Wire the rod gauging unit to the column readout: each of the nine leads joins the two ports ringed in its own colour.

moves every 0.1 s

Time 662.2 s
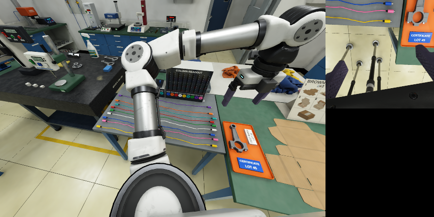C547 R575576324500600500600500508110e488540330

hold
B504502500
B513508500
B526516500
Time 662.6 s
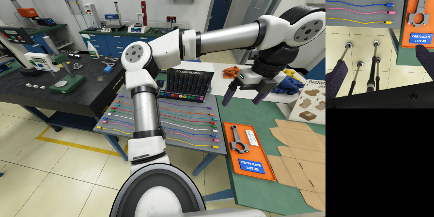C547 R575576324500600500600500508110e488540330

B538523500
B547527500
B551529500
B550529499
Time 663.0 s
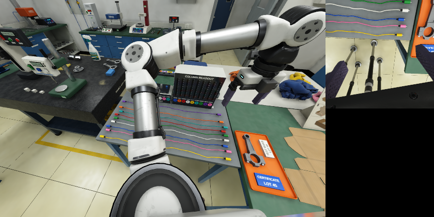C547 R575576324500600500600500508110e488540330

B545527499
B537522500
B525515500
B512507500
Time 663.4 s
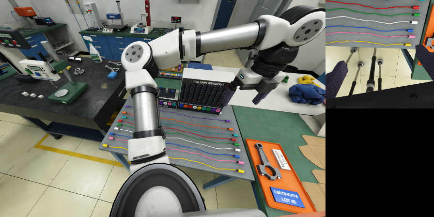C547 R576576324500600500600500508110e488540329

hold
hold
hold
hold
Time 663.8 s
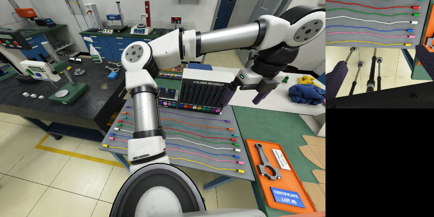C547 R575576324500600500600500508110e488540330

hold
hold
hold
hold
R502501498499499499500
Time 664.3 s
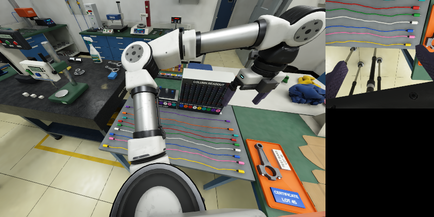C547 R576576324500600500600500508110e488540330

R506502494497499497500
R509504490495498495500e498502501
R512504486493496494500e497500500
R515504483491495492500e497502500
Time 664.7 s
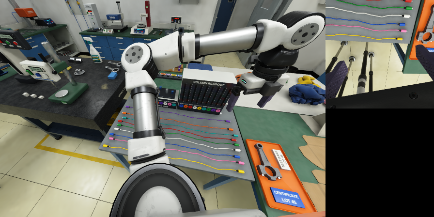C547 R580578319508599492599493513110e487541331

R518504479488494490500e496505501
R520502476486493489500e496506502
R523500473484491489500e496506502
R525497470481489488500e496507502
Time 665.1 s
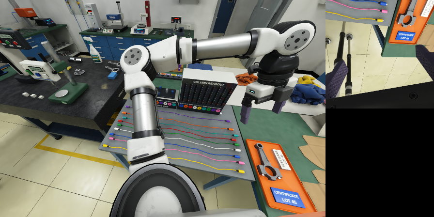C547 R588578309523594475596483524110e486543331

R527492469478487488500e494507502
R528487469475485488500e494508503
R528482470473484488500e493510503
R529477473470482489500e492511503
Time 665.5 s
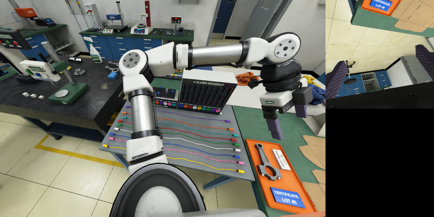C547 R599573296545575452584481550110e484546332

R529472477467480490500e492511503
R528467484465479491500e492511503
R527464493463477492500e491512502
R525464503461476494500e491512502
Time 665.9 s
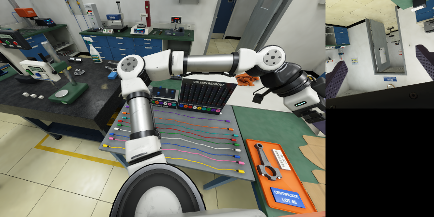C547 R613558289573535441559511580110e481550333

R523466512460476495500e492512502
R520469521458476497500e492514503
R517476529454475500500e493515503
R515486535450475503500e494514503
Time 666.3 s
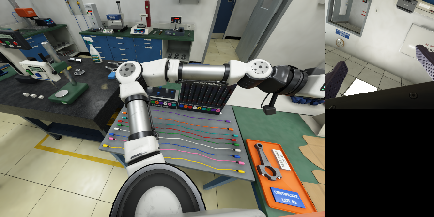C547 R621546299592501461530563572110e478555334

R512499539447476505500e496514503
R508511542445476507500e497514503
R503525544446476509500e497512502
R498537542449475509500e497511502
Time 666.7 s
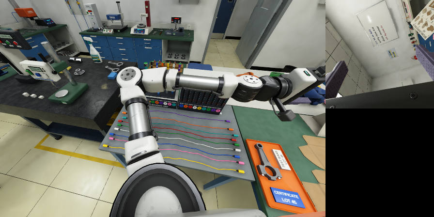C547 R624553317600496498504600509110e476560335

R492546539451475510500e498513502
R486553533454475511500e498510501
R480560528457474512500e498509501
R473566526458473513500e497512501
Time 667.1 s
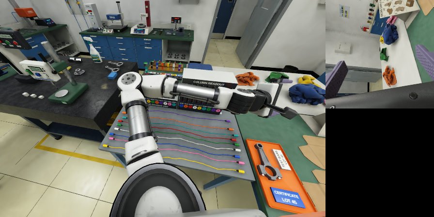C547 R617577330593523530498582443110e475566336

R465573529458471513500e493514500
R458577529459470513500e490514498
R454574524461470513500
R454566515464472513500
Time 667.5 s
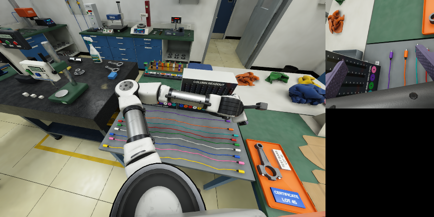C547 R602605341572557540516543411110e470573335

R457558506469475512500
R460550499474478511500
R464542495478481511500
R470532493482484509500
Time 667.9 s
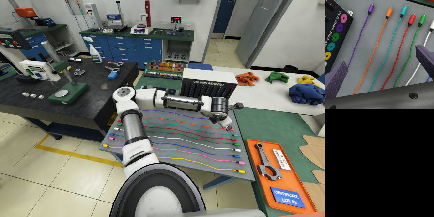C547 R583629341545584530545508411110e466580334

R477524492486488507500
R483517493490491506500
R489511496493494504500
R494505498
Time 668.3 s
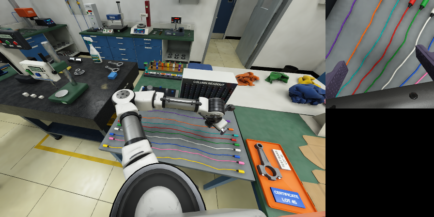C547 R576635339536590524555500416110e464583333

hold
R500500500
hold
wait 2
R507501506500502501460
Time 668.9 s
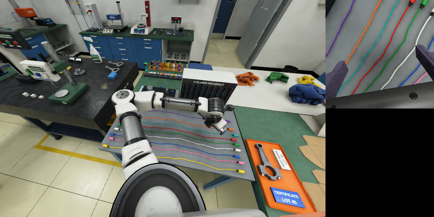C547 R576636339536591523555500416110e464583333

R516504513501505501460e515497506
R527507522502509501460e524499509
R535508530502512501460e531502511
R540509534502514501460e535506511
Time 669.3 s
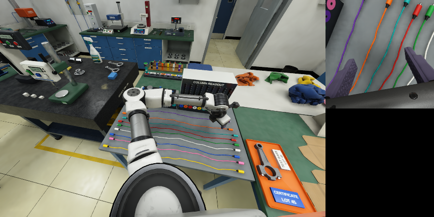C547 R589639349537591520542503409071e474583337

R541509535503514501460e539506510
R541509535503514501460e540505508
R541510534503514501460e540508506
R541517530503515500466e542511504
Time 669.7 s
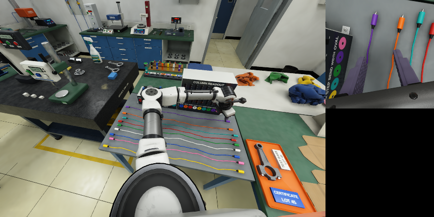C547 R606643364539591515522507403036e491586340

R539524524502516500500
R532529515501514500500
R524529507501512500500
R515523502501509500500
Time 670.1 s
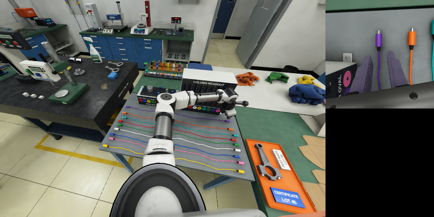C547 R619655369541591508502508400024e506593340

R509515499501505499500
R504507499500502499500
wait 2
R500500500
R500501501
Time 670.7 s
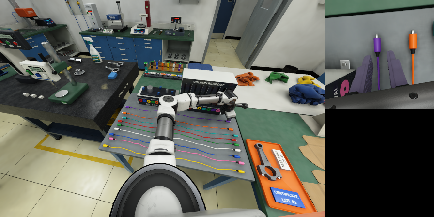C547 R620658369542590507499508400024e509596339

R503504501500502500500
R507508502499504500500
R513514504498507500500
R516520506498509500500e525509495
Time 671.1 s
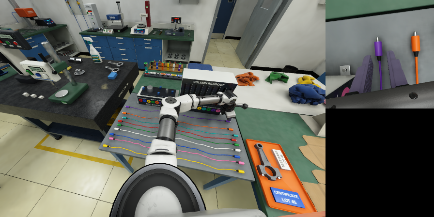C547 R624661370542591503493506400024e513599339

R512523504499507500500
R506521502500503500500
R502516500
R501511500500500500500
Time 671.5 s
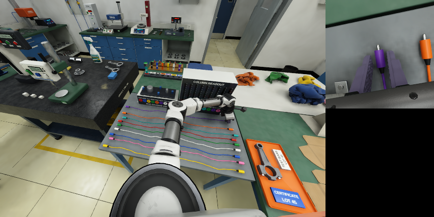C547 R627669371542591499487505401024e519603337

hold
hold
R500501500500500500476
hold
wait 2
